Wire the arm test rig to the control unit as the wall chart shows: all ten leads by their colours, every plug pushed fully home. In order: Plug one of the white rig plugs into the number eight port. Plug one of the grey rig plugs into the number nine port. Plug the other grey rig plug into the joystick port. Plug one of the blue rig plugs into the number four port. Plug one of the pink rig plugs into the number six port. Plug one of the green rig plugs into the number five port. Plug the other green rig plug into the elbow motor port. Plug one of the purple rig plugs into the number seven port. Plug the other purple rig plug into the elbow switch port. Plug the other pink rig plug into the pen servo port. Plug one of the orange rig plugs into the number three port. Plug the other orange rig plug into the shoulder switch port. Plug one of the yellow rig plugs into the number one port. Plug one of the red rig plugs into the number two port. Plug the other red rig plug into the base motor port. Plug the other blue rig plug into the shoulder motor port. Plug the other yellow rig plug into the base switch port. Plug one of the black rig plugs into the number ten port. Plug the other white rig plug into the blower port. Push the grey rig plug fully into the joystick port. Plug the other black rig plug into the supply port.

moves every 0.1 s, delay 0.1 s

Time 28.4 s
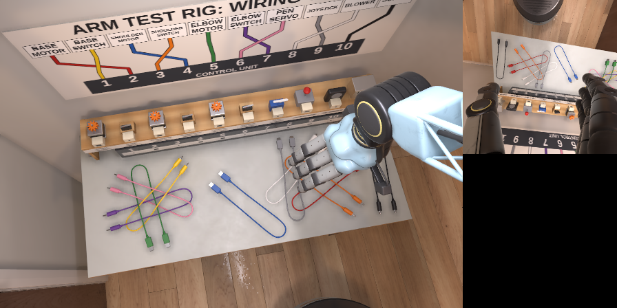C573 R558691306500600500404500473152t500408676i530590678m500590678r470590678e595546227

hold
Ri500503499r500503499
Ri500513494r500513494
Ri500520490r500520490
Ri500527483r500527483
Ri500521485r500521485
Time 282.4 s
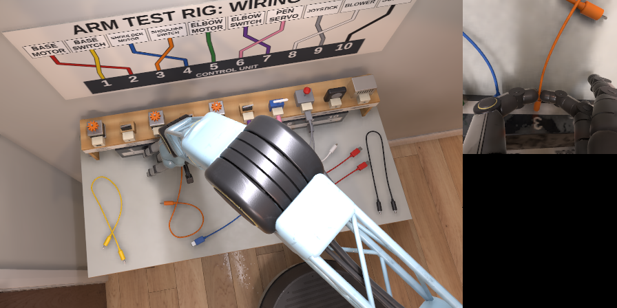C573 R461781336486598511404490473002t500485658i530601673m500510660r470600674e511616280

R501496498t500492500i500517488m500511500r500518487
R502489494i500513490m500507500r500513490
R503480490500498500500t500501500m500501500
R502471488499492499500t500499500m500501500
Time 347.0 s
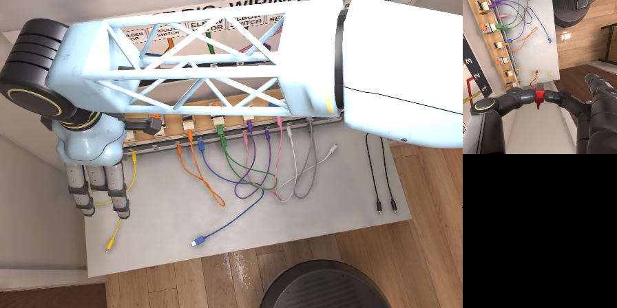C573 R448662299497600494493494400011t500482657i530595676m500516660r470595676e559561278

R512534500501501501500
R524533498500502501500e514499506
R533531498500502501500e520495505
R538530498500502501500e520494503
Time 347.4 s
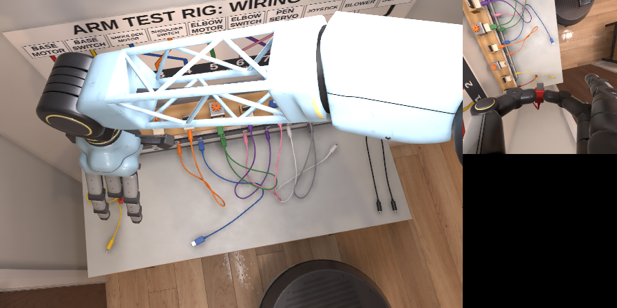C573 R453678299497600495491495401011t500482657i530595676m500516660r470595676e559563281

R538530497500502500500e519494502
R537532496500503500500e516496503
R537533496500505500500
R538536494500509500500
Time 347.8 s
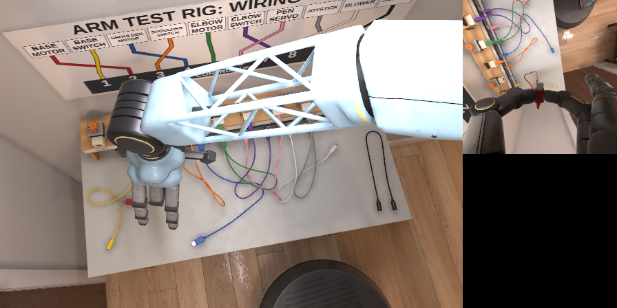C573 R469692298496600495487495401011t500482657i530595676m500516660r470595676e568560282

R537538491500513500500
R537540489500516500500
R532540486500520500500
R520537481499527500500
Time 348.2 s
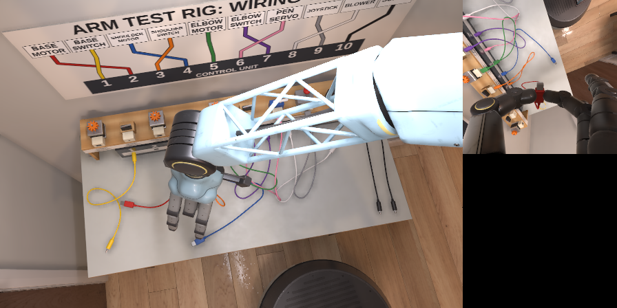C573 R485709294495600496469495405011t500482657i530595676m500516660r470595676e570559281

R506532477499532500500
R496525475500533500500
R491519476500532500500t500514490m500481492
R489516478500530500500
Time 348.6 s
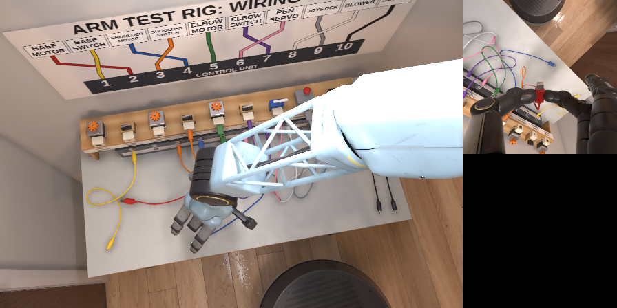C573 R490723285493600498430494429011t500482657i530595676m500516660r470595676e558559275

R489517479500529500500
R488518480500529500500
R484518484500531500500
R479518490501533501500
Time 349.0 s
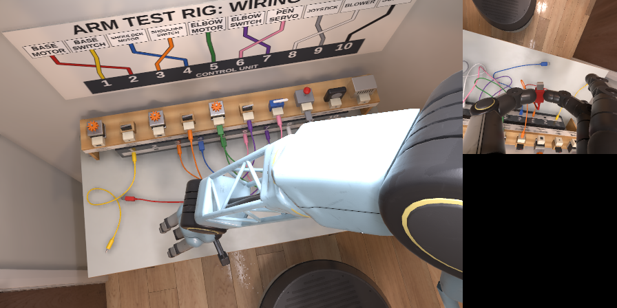C573 R484731276493600501406493468011t500482657i530595676m500516660r470595676e542560264

R472520496501534501500
R467522502501536502500
R464523506501537502500
R463522506502537502500
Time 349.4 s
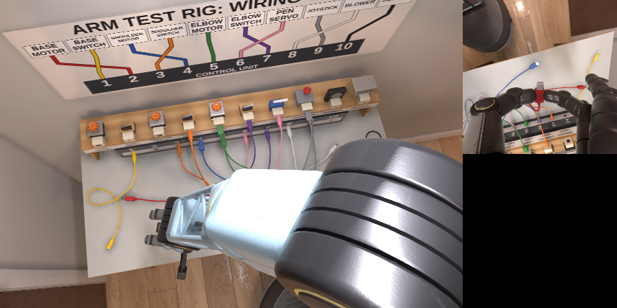C573 R473740274493600505402492520011t500482657i530595676m500516660r470595676e524567253

R463522505502537502500
R464522504502536502500
R468520505503533502500
R472517505503528501500
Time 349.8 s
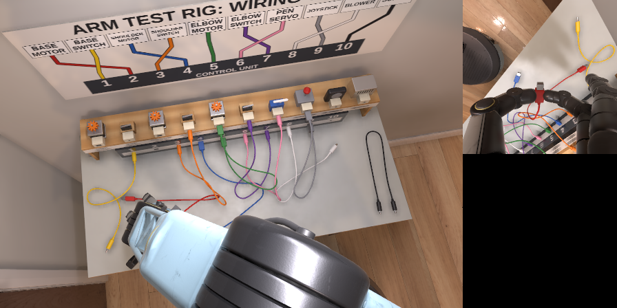C573 R456750277495599510429489569011t500482657i530595676m500516661r470595676e507579242

R479512503502521501500
R487508502501514501500
R494504502501507501500
hold
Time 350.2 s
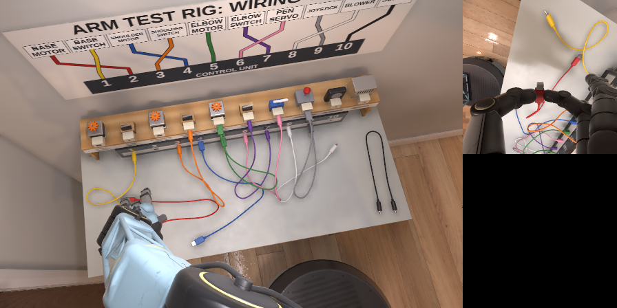C573 R447756278498599513456487589011t500482657i530595676m500516661r470595676e498589234

hold
R501500500
hold
hold
hold
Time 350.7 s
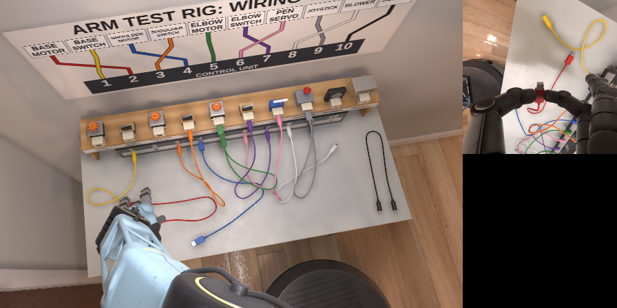C573 R446756278497599514458486589011t500482657i530595676m500516661r470595676e497589233

R501500500
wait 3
R494510500501504500500
R486522501502508501500
R479532501503511501500
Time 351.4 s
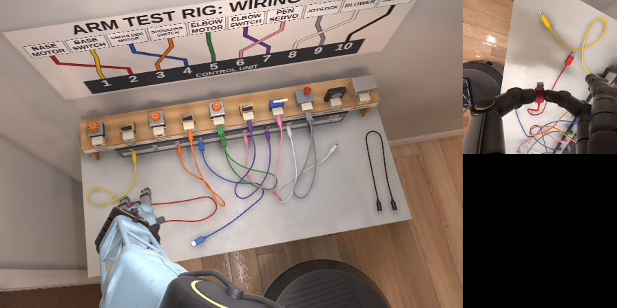C573 R445759278498599515461486591011t500482657i530595676m500516661r470595676e496591232

R477536502503512501500
R479535502503511501500
R482531502503510501500
R486526502503507501500
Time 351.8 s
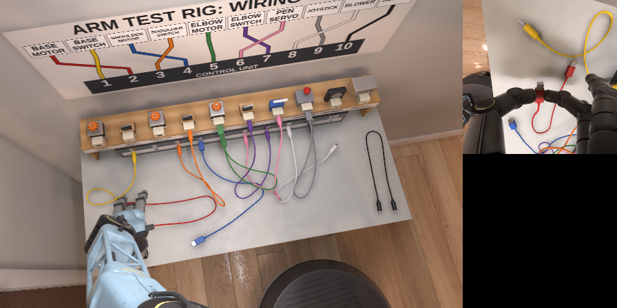C573 R435774280500598519477482596011t500482657i530595676m500516661r470595676e487609226

R489522502502505501500
R492518502501504501500
R494515502501503501500t500511493m500485493
R496508501t500504498m500494498
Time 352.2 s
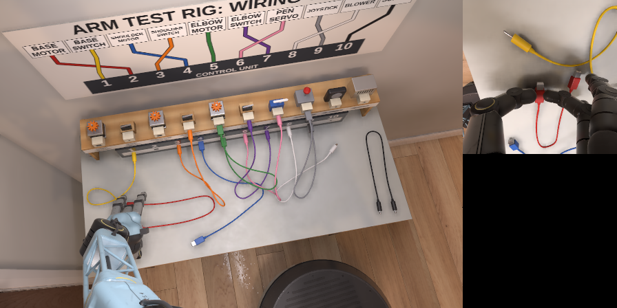C573 R431783280501598521485480597011t500482657i530595676m500516661r470595676e482621223

Rt500499500m500499500
R501497501m500500499
R501495500t500499499m500500499
R500488500m500501499
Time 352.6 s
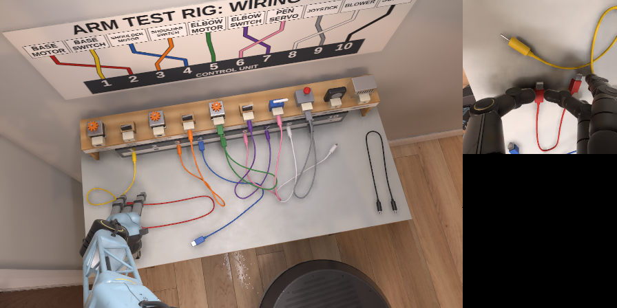C573 R430784281501598521486479597014t500480658i530595676m500517661r470595676e482624223

R500479500t500497500m500503500
R501473500t500493500i500510495m500507499r500510495
R501472500500498500500t500491500i500517491m500508499r500517491
R501477502500490499500t500494501i500519489r500517490
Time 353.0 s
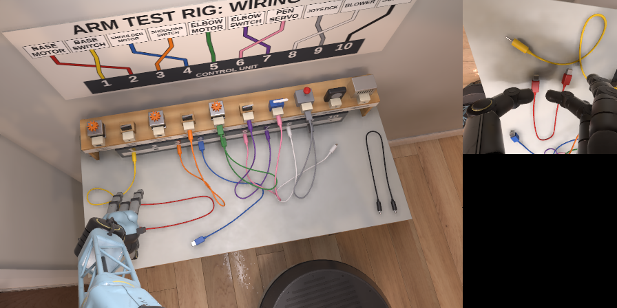C573 R430775280500598521486479597023t500476657i530600674m500522660r470600674e483617222

R500482504499480498500t500498501i500515490m500502500r500516489
R502488506498472497500i500510492r500514490
R502491507498466497500i500507494r500510492
R502493508498463497500i500505496r500506495
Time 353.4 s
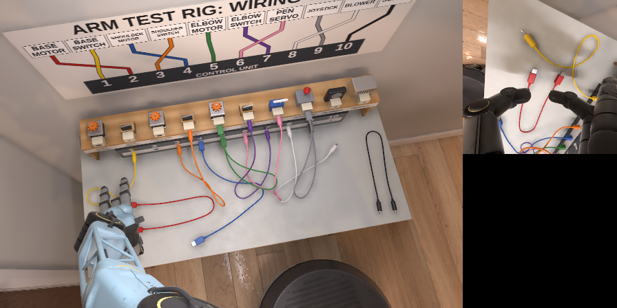C573 R430768282497598520453481586030t500472658i530618663m500526660r470621661e487608228

R502493507499462497500i500508493
R501492508499463497500i500505496
R502492507499463497500i500502498
R502493508500463497500
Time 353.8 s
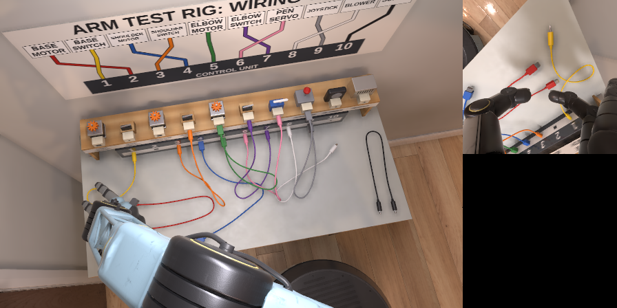C573 R431765286491598515413485547030t500472658i530624658m500526660r470625657e494602242

R502493508501463497500i500501499
R501494507501463497500
R501495507501463498500
R501499508501463499500
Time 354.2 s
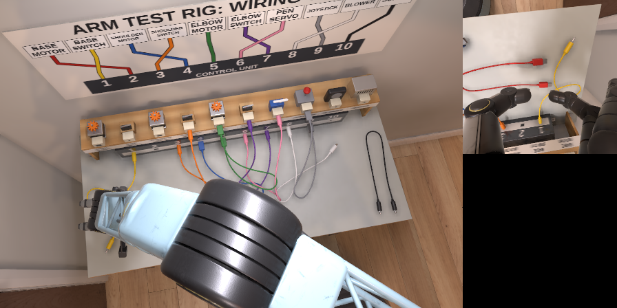C573 R431762289488599512401490491030t500472658i530624657m500526660r470625657e501600256

R501501509501463499500
R501503509502462500500
R500504508502462500500
R501504508501463501500
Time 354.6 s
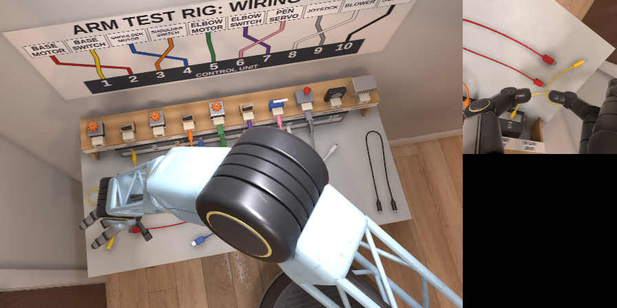C573 R432763292485599507423492437030t500472658i530625657m500526660r470625657e510602271

R500503508501463501500
R500503509502463502500
R500504508501463502500
R500504508501463502500
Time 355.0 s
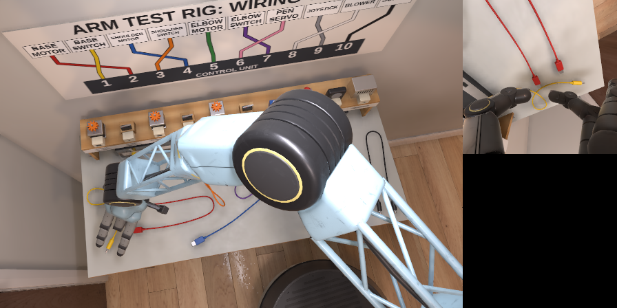C573 R431764295482598500469494405030t500472658i530625657m500526660r470625657e520609286

R500504509501464502500
R500509507500469502500
R500517506500474502500
R500524504500484501500
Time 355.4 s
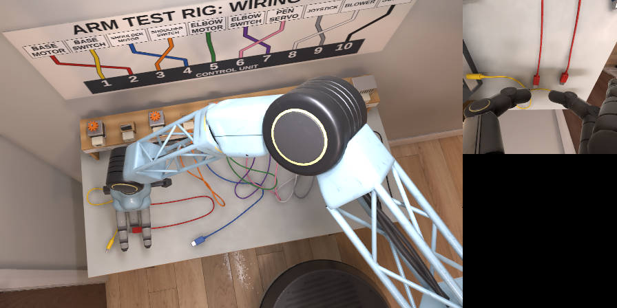C573 R432768299482598492520495402030t500472658i530625657m500526660r470625657e530621299

R500526501500494501500
R500517499
hold
hold
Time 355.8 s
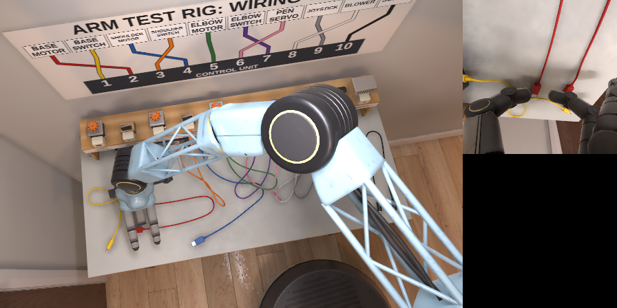C573 R431776299482598490530496405030t500472658i530625657m500526660r470625657e531632302

hold
R497509499500499500500t500501500m500499500
R494518499500498500500t500502499i500499501m500497499r500499501
R494520500500498500500t500501500i500500499m500499500r500500499
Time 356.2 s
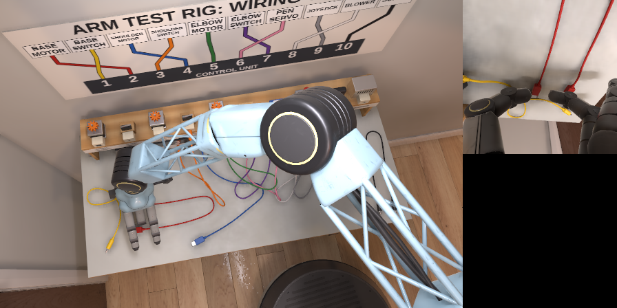C573 R431779299482598490531496405029t500473658i530625657m500525660r470625657e530633302

R496516500t500502499i500499500m500497499r500499500
R499512500t500506497i500495504m500490496r500495504
R500510500t500502500i500501499m500499500r500501499
R500506500t500503499i500499501m500496499r500499501
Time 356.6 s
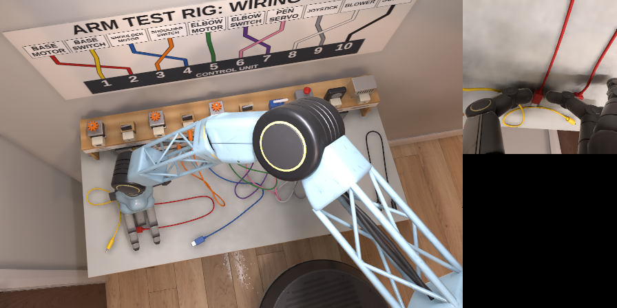C573 R429785299482598489532496405019t500476656i530622659m500519658r470622659e528641301

Rt500499501i500503498m500504502r500503498
Rt500498502m500503502
Rt500500501m500500502
Rt500504501m500496501
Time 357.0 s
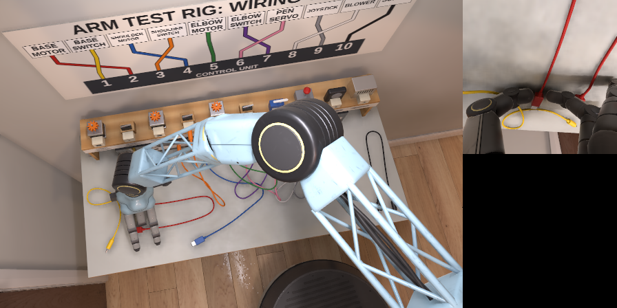C573 R429786299482598490532496405021t500477657i530625657m500521660r470625657e527642301

Rt500505501m500495500
Rm500495500
Rt500504500m500495500
Rt500501499m500496498
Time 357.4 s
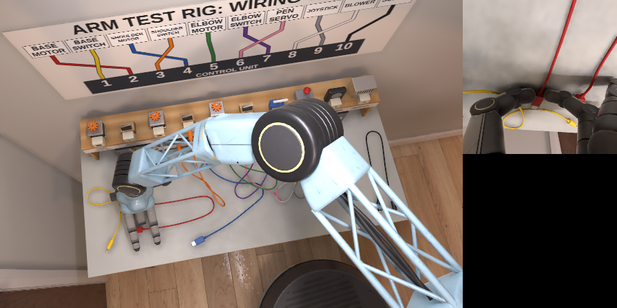C573 R429786299482598490532496405013t500481658i530625657m500517661r470625657e527641301

Rt500506496i500496503m500488493r500497503
Rt500511493i500493506m500481487r500493506
Rt500508495i500493506m500485491r500492506
Rt500504497i500492506m500491495r500492506
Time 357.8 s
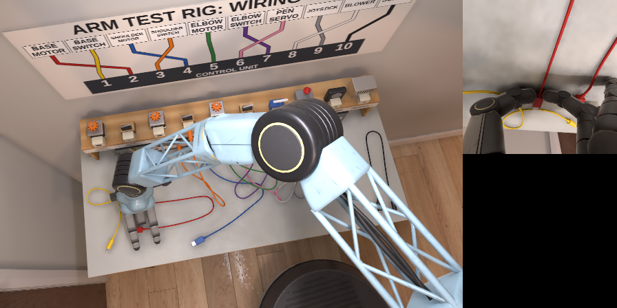C573 R429786299482598490532496405010t500481657i530620661m500515660r470620661e527641301

Rt500505497i500492506m500490494r500492506
R500497500t500507496i500492506m500487493r500492505
R500493501t500508495i500492506m500485491r500492505
R500486501t500509495i500492506m500483490r500492505
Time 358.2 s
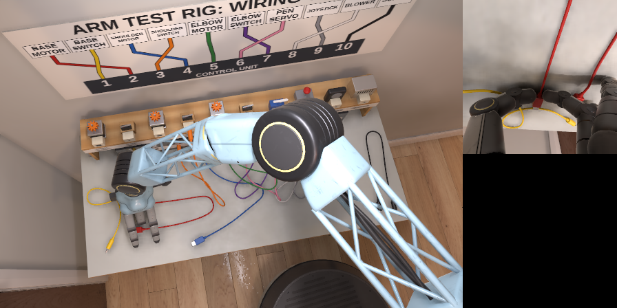C573 R429785299482598489532495405010t500481657i530615665m500515660r470609669e528641301

R500482500t500507496i500492505m500487492r500492505
R500487500t500504497i500492505m500492495r500492505
Rt500504498i500493504m500492496r500493503
Ri500494503r500496502
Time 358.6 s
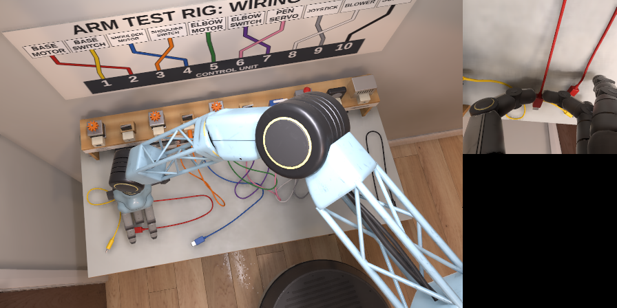C573 R429780299482598490532496405010t500481657i530605672m500515660r470600674e529636301

Rt500506498m500490496r500497501
Ri500496502r500497501
Rt500507497i500496502m500490495
hold
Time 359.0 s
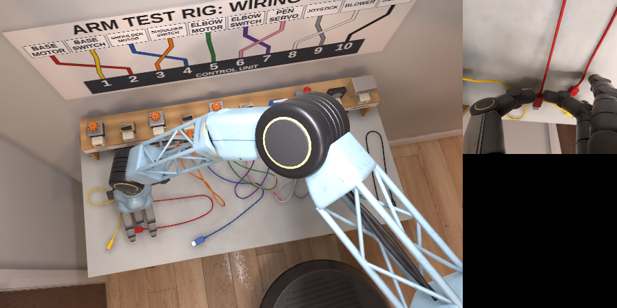C573 R429780299482598490532496405010t500481658i530599675m500515660r470595676e529636301

hold
R501488500500504500500
R503475500500509500500
R504460501500514500500t500507496i500499500m500488493
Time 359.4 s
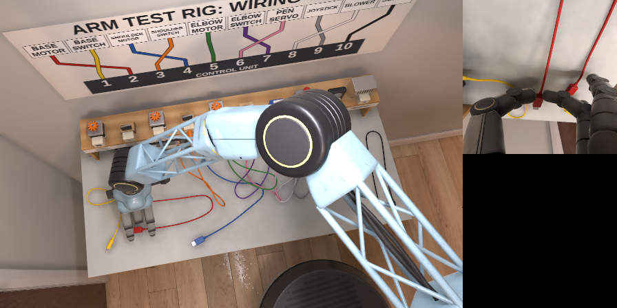C573 R429777299481598490528496404010t500481658i530597676m500515660r470594676e529635301

R507454501500518500500t500509496m500486492
R510457504500526500500t500510495i500499500m500484491
R514469507500533500500t500512494i500499500m500482489
R516488510500536499500t500513493m500479487
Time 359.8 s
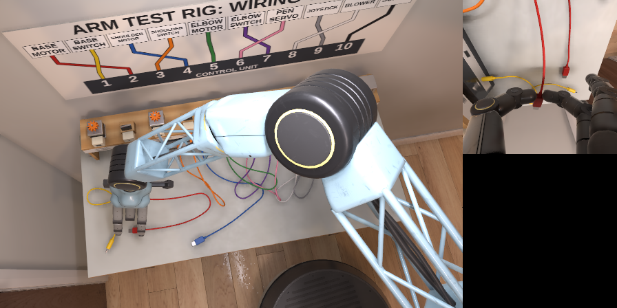C573 R433759301478598497494496400010t500482658i530595676m500515661r470594676e530613297

R518504513500536499500t500514492m500477486
R518511514500536499500
R518512514501537499500
R517515516501537499500m500477485
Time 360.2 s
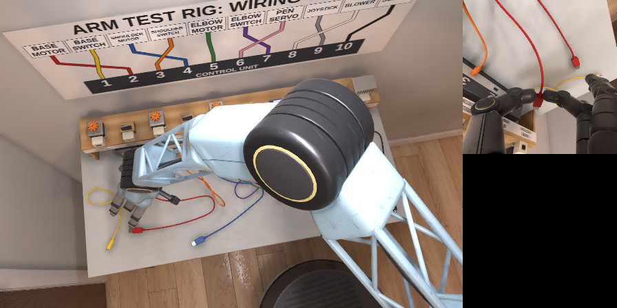C573 R441760307481598509442496418010t500482658i530594676m500515661r470594676e523601285

R515520519501535499500
R510526523501529499500
R504528525501522499500
R501526524501516500500
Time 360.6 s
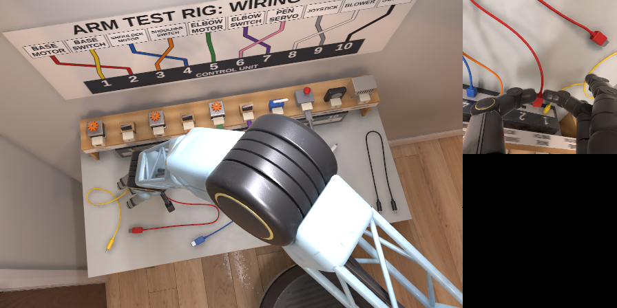C573 R446770316488598517411496455010t500482658i530594676m500515661r470594676e512604275

R499522521501511500500
R498516518
R498511515500502500500
R499505509t500512493m500479487
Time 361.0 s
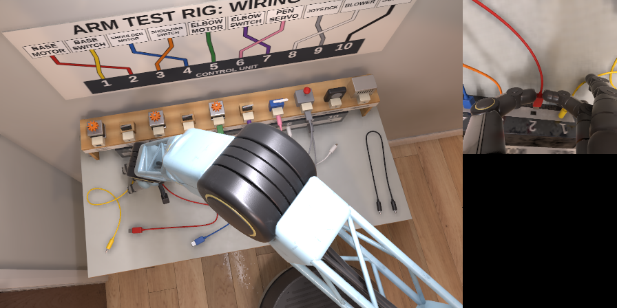C573 R445778325491598519405497468010t500482658i530594676m500515661r470594676e509616277

R501501503t500509495i500498501m500484491r500498501
Rt500507496m500488493
Rr500499500
R500500501i500501500
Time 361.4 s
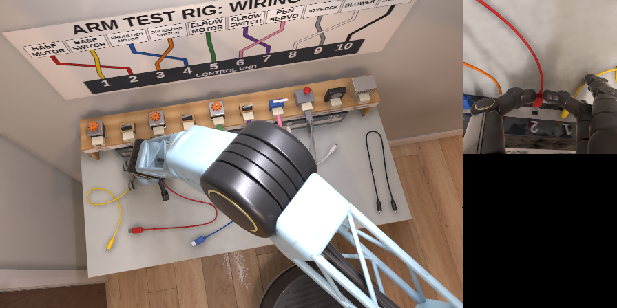C573 R446779326490598519405497469010t500482658i530593677m500515661r470593677e510618279

R499499503r500501499
R499498504
R500499505
R500499505
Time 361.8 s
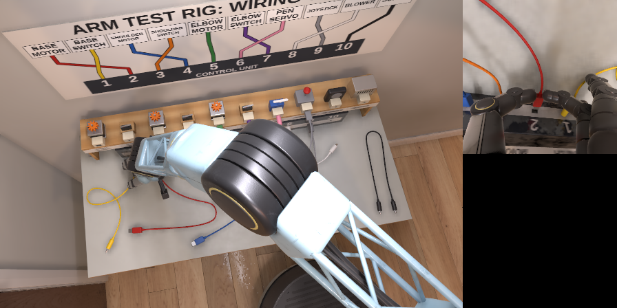C573 R445779328490598519405497469010t500482658i530594677m500515661r470593676e510618280

R500499505
R500499505
R499500504
R499501504
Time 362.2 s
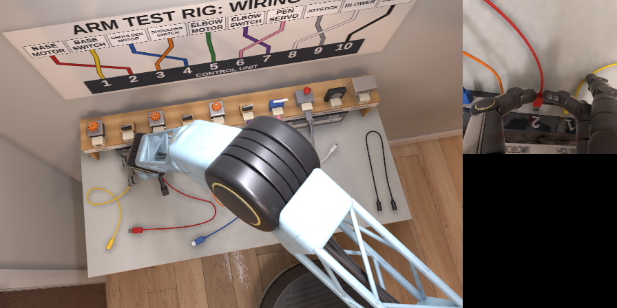C573 R445779330490598519405497469010t500482658i530595677m500515661r470593676e511619281

R499502504
R499502503
R500501503
R500500504
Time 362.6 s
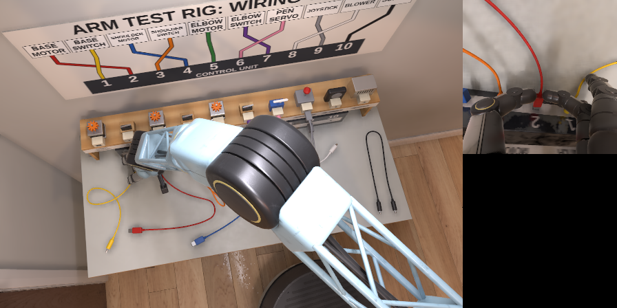C573 R444780331490598518405497469010t500482658i530595677m500515661r470593676e511620282

hold
R500499503t500509496m500485492r500501500
Rt500510495m500483491
Rt500512494m500481489
R500499502t500514492m500478486
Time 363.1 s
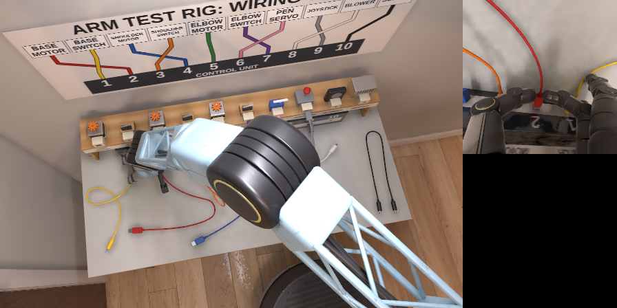C573 R445780331490598518405497469010t500482658i530595677m500515661r470595676e511621282

R501499497t500515491m500476484
R502499492
R502499488t500514492m500478486
R502499487t500510494i500498501m500483490r500498501
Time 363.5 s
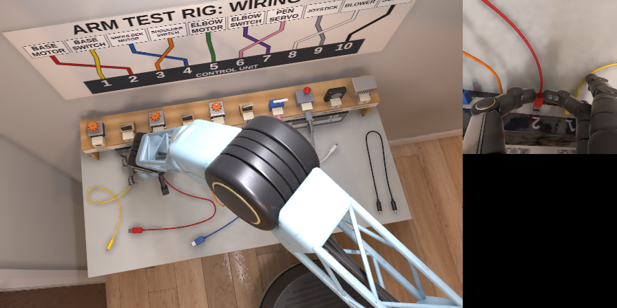C573 R445779329490598519405496469009t500482658i530595677m500515661r470595676e511619281

R501500491t500509495m500485491
Rt500507496i500499500m500487493
Rr500501500
Ri500501499
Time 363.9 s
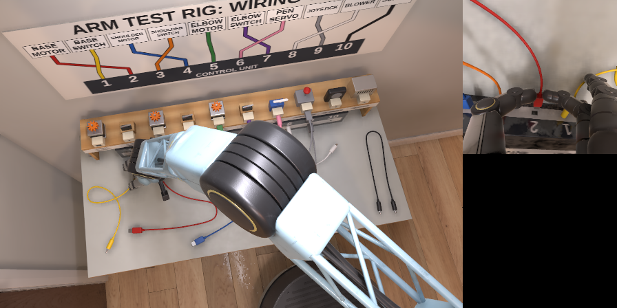C573 R445779326490598519405497469009t500482658i530593677m500515661r470593677e510618279

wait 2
R500499501
R501498503
R501498505501500499500
R500498505
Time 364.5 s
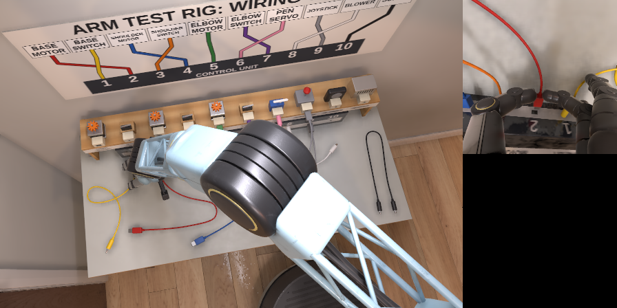C573 R445779327490598519405497469009t500482658i530594676m500515661r470594677e510618279

R500498504500500499500
R501498504500500499500
R500499504501501499500
R499501504
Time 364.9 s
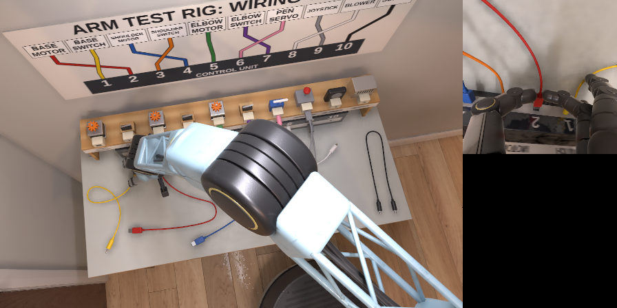C573 R446778329492598519405498468009t500482658i530594676m500515661r470594677e510618280

R499503503
R500503504
R500501504
R499500504
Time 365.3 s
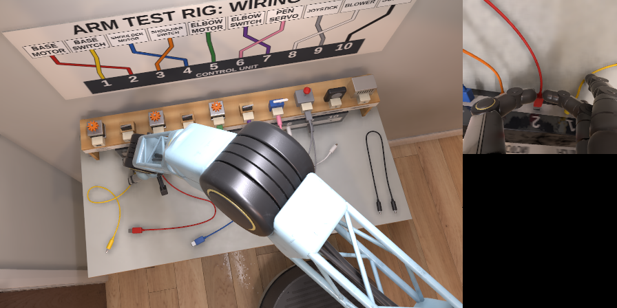C573 R445779331493598520405499469009t500482658i530594676m500515661r470594677e509620280

R499499503
R499499503t500509495i500501500m500485492
Rt500510494m500483490
Rt500512493m500481488
